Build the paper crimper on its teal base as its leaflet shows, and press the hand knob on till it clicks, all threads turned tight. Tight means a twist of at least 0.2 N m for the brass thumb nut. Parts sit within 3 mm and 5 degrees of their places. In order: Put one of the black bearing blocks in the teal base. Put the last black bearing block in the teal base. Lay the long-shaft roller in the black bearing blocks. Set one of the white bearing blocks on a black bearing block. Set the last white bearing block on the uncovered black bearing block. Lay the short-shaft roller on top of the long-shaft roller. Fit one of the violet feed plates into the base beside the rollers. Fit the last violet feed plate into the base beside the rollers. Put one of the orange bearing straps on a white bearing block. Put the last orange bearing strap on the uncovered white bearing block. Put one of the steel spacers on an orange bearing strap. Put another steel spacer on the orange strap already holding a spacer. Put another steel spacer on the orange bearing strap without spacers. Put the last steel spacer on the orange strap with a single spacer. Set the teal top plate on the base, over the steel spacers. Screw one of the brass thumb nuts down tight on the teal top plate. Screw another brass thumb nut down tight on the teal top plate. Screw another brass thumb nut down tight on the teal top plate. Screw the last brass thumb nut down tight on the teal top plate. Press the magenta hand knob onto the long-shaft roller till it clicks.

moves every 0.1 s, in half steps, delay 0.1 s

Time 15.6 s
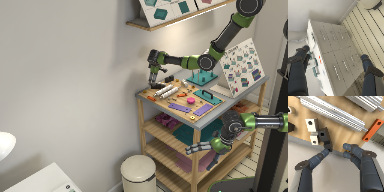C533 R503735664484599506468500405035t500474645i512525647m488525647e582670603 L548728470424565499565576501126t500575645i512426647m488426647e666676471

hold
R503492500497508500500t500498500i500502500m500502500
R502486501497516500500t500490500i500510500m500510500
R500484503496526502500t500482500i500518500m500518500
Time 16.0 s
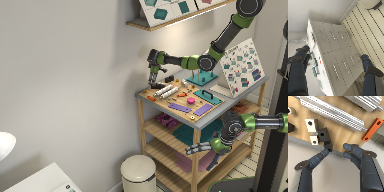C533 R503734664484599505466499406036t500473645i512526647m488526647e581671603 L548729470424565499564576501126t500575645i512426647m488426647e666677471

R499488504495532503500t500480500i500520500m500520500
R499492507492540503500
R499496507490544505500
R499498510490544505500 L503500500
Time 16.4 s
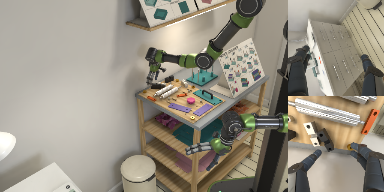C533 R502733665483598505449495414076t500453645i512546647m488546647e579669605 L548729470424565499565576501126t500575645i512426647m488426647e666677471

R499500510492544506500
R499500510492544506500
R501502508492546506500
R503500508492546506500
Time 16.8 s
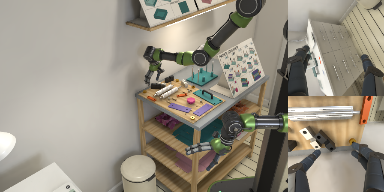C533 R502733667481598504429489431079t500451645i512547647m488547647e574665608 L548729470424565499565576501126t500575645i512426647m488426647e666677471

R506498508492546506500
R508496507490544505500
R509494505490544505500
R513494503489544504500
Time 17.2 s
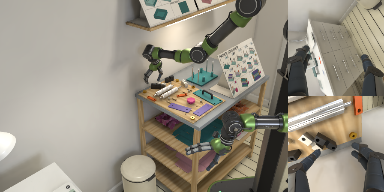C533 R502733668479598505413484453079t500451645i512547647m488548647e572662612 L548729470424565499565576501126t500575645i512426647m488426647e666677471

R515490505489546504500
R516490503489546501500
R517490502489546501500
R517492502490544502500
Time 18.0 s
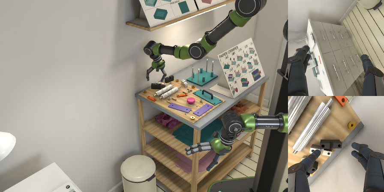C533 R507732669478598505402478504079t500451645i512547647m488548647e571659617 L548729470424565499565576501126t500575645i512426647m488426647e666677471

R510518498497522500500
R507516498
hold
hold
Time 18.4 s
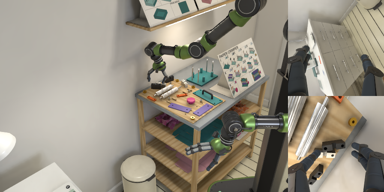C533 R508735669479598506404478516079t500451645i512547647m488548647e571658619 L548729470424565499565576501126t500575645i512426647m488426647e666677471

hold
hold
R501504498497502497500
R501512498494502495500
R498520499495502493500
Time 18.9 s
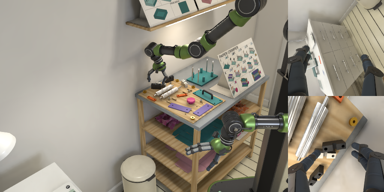C533 R508736669480598505404479517079t500451645i512547647m488548647e571658619 L548729470424564499564576501126t500575645i512426647m488426647e666677471

R501528498497502495500
R500530497
R503526497
R503518497
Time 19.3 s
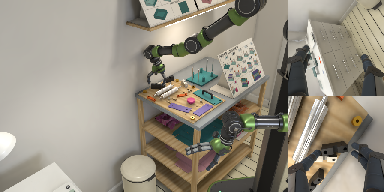C533 R508741669483598503403483519079t500451645i512547647m488548647e566652622 L548729470424565499565576501126t500575645i512426647m488426647e666677471

hold
hold
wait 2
Rt500505500i500496500m500496500
hold
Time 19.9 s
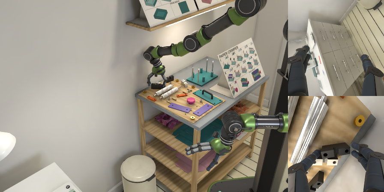C533 R508743669483598503403482519079t500451645i512547647m488548647e564650624 L548729470424565499565576501126t500575645i512426647m488426647e666677471

Rt500505500i500496500m500496500
Rt500505500i500495500m500495500
Ri500495500m500495500
Rt500504500i500498500m500498500
Rt500513498i500491499m500491499
Rt500523496i500484498m500484498
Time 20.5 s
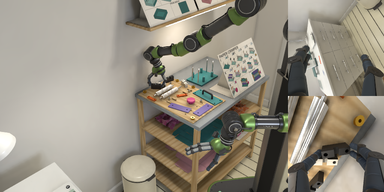C533 R508743669483598503403482519068t500457645i512542647m488542647e564650624 L548729470424565499565576501126t500575645i512426647m488426647e666677471

Rt500525495i500481497m500481497
R503494497500498500500i500480497m500481497
R504478498500496500500t500520497i500482498m500483498
R506462500500492500500t500517497i500486498m500486498
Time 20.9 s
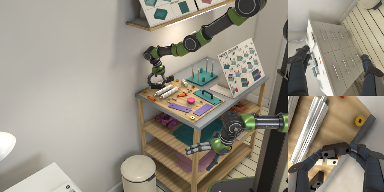C533 R508743669483598503403482518064t500460645i512542647m488541646e564650623 L548729470424565499565576501126t500575645i512426647m488426647e666677471

R510452501500482500500t500515498i500487499m500488499
R516450503500472500500t500513499i500489499m500489499
R523458504500462500500t500512499m500490499
R528466508500456500500
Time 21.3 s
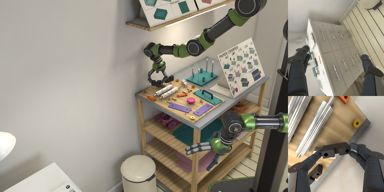C533 R509735670482598501402482507065t500459645i512542647m488541647e568655621 L548729470424565499565576501126t500575645i512426647m488426647e666677471

R530472508500452500500
R533478507500452500500t500514498
R537482506500450500500
R539484507500450500500
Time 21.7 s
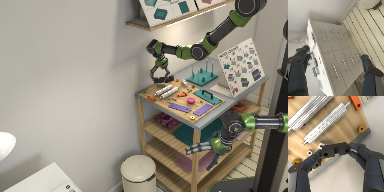C533 R514731671483598496403482484065t500459645i512542647m488541647e574661618 L548729470424565499565576501126t500575645i512426647m488426647e666677471

R543486508500452500500
R548488509500452500500
R553488509500452500500
R554488507500452500500
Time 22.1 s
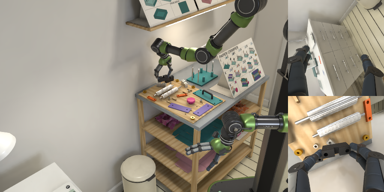C533 R521729673485598491413482454065t500459645i512542647m488541646e580666615 L548729470424565499565576501126t500575645i512426647m488426647e666677471

R557488507501452498500
R562490508503450500500
R563490509502450501500
R566492509502450501500
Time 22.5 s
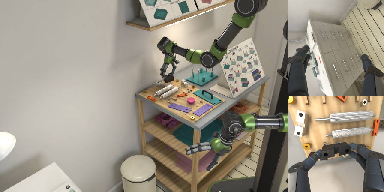C533 R531727674488598487430482431065t500459645i512542647m488541646e588671611 L548729470424565499565576501126t500575645i512426647m488426647e666677471

R566492509502452501500
R567492510501452498500
R567492510501452498500
R568492513500452500500
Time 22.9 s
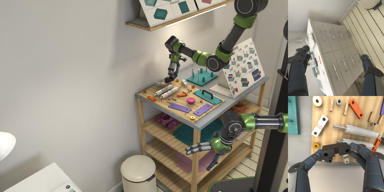C533 R542726676492598484452483414065t500459645i512542647m488541646e596675607 L548729470424565499565576501126t500575645i512426647m488426647e666677471

R568494513502452501500
R566494515502452501500
R566494515502450501500
R565494516500452500500
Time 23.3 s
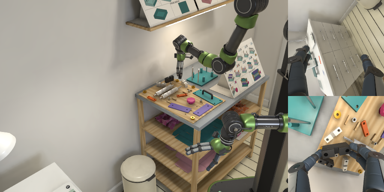C533 R551726678496598483474482405065t500459645i512542647m488541647e603678604 L548729470424565499565576501126t500575645i512426647m488426647e666677471

R561496515500454500500
R556496514500458500500
R545500512502466501500
R533502510502474501500
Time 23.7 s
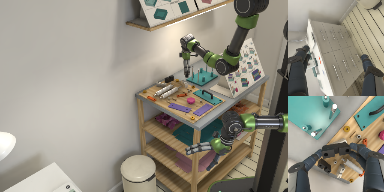C533 R561725681500598482501482402065t500459645i512542647m488541646e608679602 L548729470424565499564576501126t500575645i512426647m488426647e666677471

R520502504
hold
hold
hold
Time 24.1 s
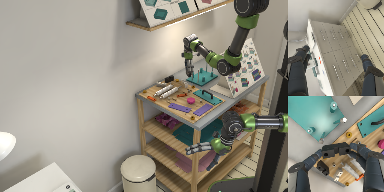C533 R566726683502599483512483402065t500459645i512542647m488541646e610680601 L548729470424565499565576501126t500575645i512426647m488426647e666677471

hold
R501500498 L501496498
Re500490500 L501490498e500490500
Re500480500 L501480498e500480500
Re501470498 L501472498e500470500
Re501464498 L501466498e500464500
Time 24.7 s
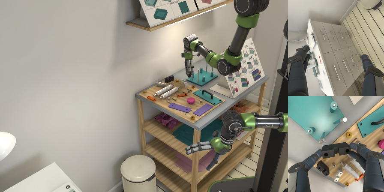C533 R566726683502599483512483402065t500459645i512542647m488541646e610679601 L548728470424565499565576501126t500575645i512426647m488426647e666675471

Re501458498 L501458498e500458500
Re501454498 L501454498e500454500
Re501450498 L501450498e500450500
Re500448500 L501448498e500448500
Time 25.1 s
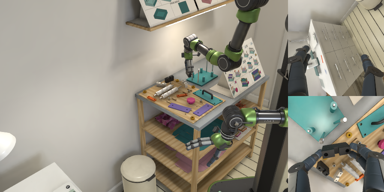C533 R566726683502598483512483402065t500459645i512542647m488541646e610672600 L548721470424564499564576501126t500575645i512426647m488426647e666669471

Re500446500 L503446497e500446500
Re499448502 L503448497e500448500
Re499450502 L503452497e500450500
Re497454503 L501456498e500456500
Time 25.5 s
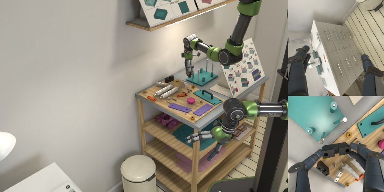C533 R566726683502598483512483402065t500459645i512542647m488541646e610663601 L548712470424565499565576501126t500575645i512426647m488426647e666660471

Re497460503 L501462498e500462500
R501496498e497468503 L501468498e500470500
Re499478502 L501478498e500478500
L501486498
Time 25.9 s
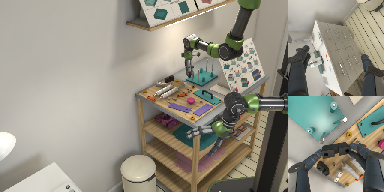C533 R566726683502598483512483402065t500459645i512542647m488541646e610656601 L548706470424565499565576501126t500575645i512426647m488426647e666653471

R503496497
hold
hold
hold
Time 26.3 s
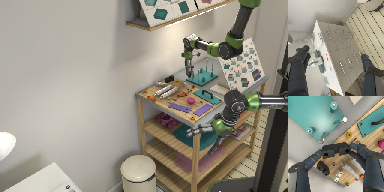C533 R566726683502599483512483402065t500459645i512542647m488541646e610655601 L548704470424565499565576501126t500575645i512426647m488426647e666652471

R501482498500504500500
R501468498500510500500
R498462499503522503500
R498466499505532504500
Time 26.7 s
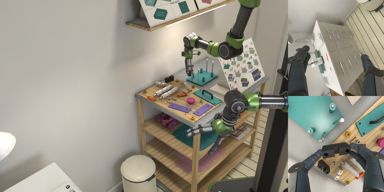C533 R566723683501599483509483402065t500459645i512542647m488541646e610655601 L548704470424565499565576501126t500575645i512426647m488426647e666652471

R498472499506542505500
R497476500506546505500
R497480500508548507500
R496484499506548508500
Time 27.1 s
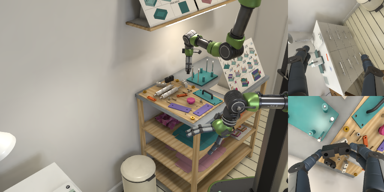C533 R565719683495599487486486402065t500459645i512542647m488541646e610655599 L548704470424564499564576501126t500575645i512426647m488426647e666652471

R497486497506548508500
R497488497505548507500
R498488499503548508500
R497490500505548510500
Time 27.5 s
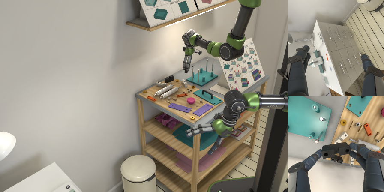C533 R564717683487599493460488409065t500459645i512542647m488541646e611655598 L548704470424565499565576501126t500575645i512426647m488426647e666652471

R497490500505548510500
R497492497504548511500
R498492499504548511500
R500492497504548511500
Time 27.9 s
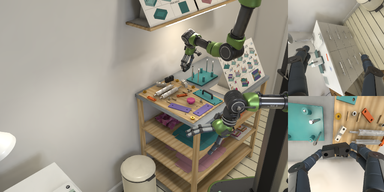C533 R563716683480598500437487424065t500459645i512542647m488541646e611655598 L548704470424565499565576501126t500575645i512426647m488426647e666652471

R498492499502548510500
R498492499501548511500
R498494499501548511500
R500494497501546514500
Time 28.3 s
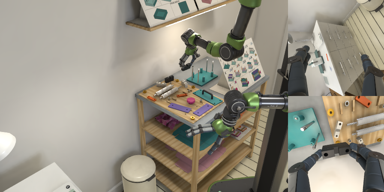C533 R562715683475596508419483444065t500459645i512542647m488541646e610655598 L548704470424565499565576501126t500575645i512426647m488426647e666652471

R500494497501546514500
R500494497500548513500
R501494498500548513500
R501494498500548513500
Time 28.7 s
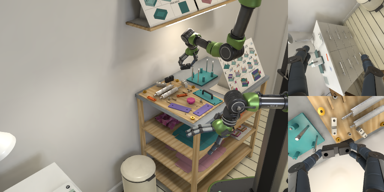C533 R562714683471594516408477468065t500459645i512542647m488541647e611656597 L548704470424565499565576501126t500575645i512426647m488426647e666652471

R501494498498546514500
R501494498498546514500
R503494497497546513500
R503496497497548513500
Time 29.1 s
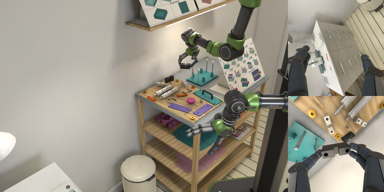C533 R561713683468592523405469494065t500459645i512542647m488541646e611655597 L548704470424565499565576501126t500575645i512426647m488426647e666652471

R503496497497548513500
R504496498497548513500
R505496497497546513500
R505496497495546515500
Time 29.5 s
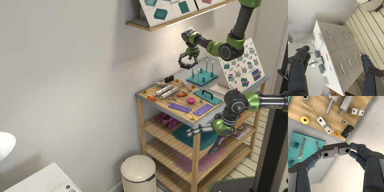C533 R562713683469590531410462521065t500459645i512542647m488541646e611655598 L548704470424565499565576501126t500575645i512426647m488426647e666652471

R505496497495548515500
R507494498494548513500
R507494498494548513500
R507494498494546513500
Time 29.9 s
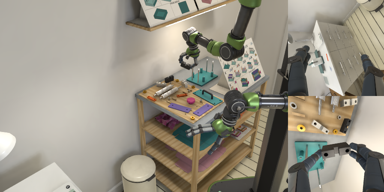C533 R562713683471589536420457542065t500459645i512542647m488541647e611655598 L548704470424565499565576501126t500575645i512426647m488426647e666652471

R507496498494546513500
R508496497494546513500
R508496497494548513500
R508496497495544512500
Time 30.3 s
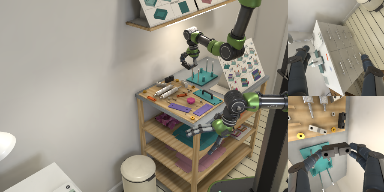C533 R563712683475588541441453566065t500459645i512542647m488541646e611655598 L548704470424565499565576501126t500575645i512426647m488426647e666652471

R505496497496532507500
R504496498
hold
hold
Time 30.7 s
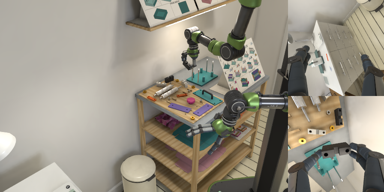C533 R564712683479588543455452576065t500459645i512542647m488541646e612656598 L548704470424564499564576501126t500575645i512426647m488426647e666652471

hold
R504498498498516506500
R507496498495532509500
R510496498495542512500
R510494498494546510500
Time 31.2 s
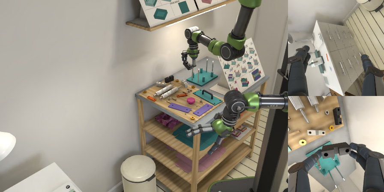C533 R565712683481588543462452579065t500459645i512542647m488541646e612656598 L548704470424565499565576501126t500575645i512426647m488426647e666652471

R510494498494548510500
R510494498492548512500
R510496498492548512500
R510496498492546512500
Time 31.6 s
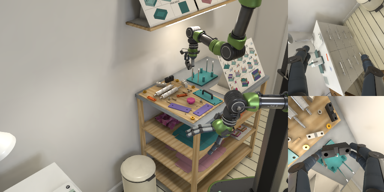C533 R566711683487589545488454588065t500459645i512542647m488541646e612656598 L548704470424565499564576501126t500575645i512426647m488426647e666652471

R510496498494546510500
R510494498494548510500
R510494498494548510500
R511494499494548510500
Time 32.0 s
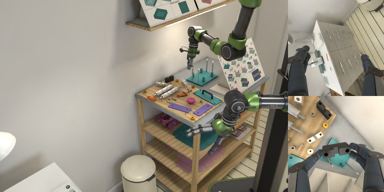C533 R567711683493590544512457590065t500459645i512542647m488541646e613656598 L548704470424565499564576501126t500575645i512426647m488426647e666652471

R511494499494548510500
R511494499494548510500
R511494499492548509500
R511496499492548509500
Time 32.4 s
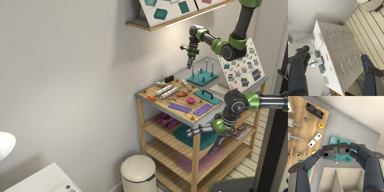C533 R569710683500591541539462584065t500459645i512542647m488541646e614656597 L548704470424565499565576501126t500575645i512426647m488426647e666652471

R511496499492548509500
R511494499494548510500
R511494499494548510500
R513494500493546508500
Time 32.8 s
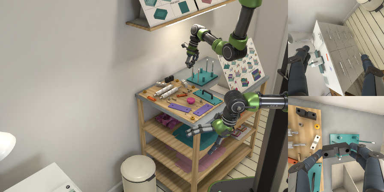C533 R571710683507593535566469569065t500459645i512542647m488541646e614656597 L548704470424565499564576501126t500575645i512426647m488426647e666652471

R510494501493546508500
R510492501493548508500
R510492501493548508500
R510494501493548508500
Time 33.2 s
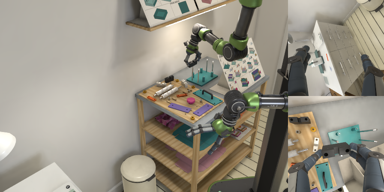C533 R573709683511595530581474552065t500459645i512542647m488541646e615656597 L548704470424564499564576501126t500575645i512426647m488426647e666652471

R511494502493548508500
R511494502492548506500
R510494503492548506500
R510492503493548505500
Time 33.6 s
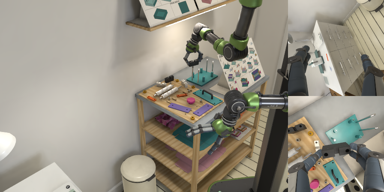C533 R574708684514597521595480525065t500459645i512542647m488541646e616656596 L548704470424564499564576501126t500575645i512426647m488426647e666652471

R509494502493548505500
R509494502493548505500
R509494502493548505500
R510494503493550505500
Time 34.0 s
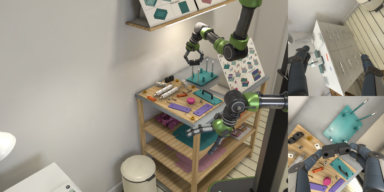C533 R576708684516598512599484498065t500459645i512542647m488541646e616656597 L548704470424564499564576501126t500575645i512426647m488426647e666652471

R511494502493550505500
R511496502495548503500
R510496503493548502500
R509496502493548502500
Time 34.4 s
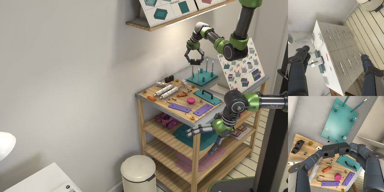C533 R577707685516599503594486471065t500459645i512542647m488541646e616656597 L548704470424564499564576501126t500575645i512426647m488426647e666652471

R509498502493548502500
R509500502493548502500
R510502503493546502500
R509506502494542500500
